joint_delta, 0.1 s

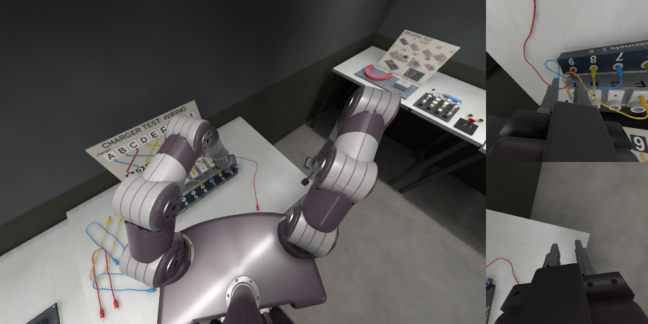R joints 37 36 22 123 0 -30 0, 367 -417 184, 38 -29 -88, -60 -80 0, 32. L joints -27 35 41 87 -145 5 -3, 462 -7 150, 34 -12 -93, -8 98 -16, 32. Torso joints 846. Base. Camera 9 -12 908, 52 -8 -85, -15 -99 0

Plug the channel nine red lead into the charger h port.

R500500500500500499500500 L496530476467516339510500 B500500500
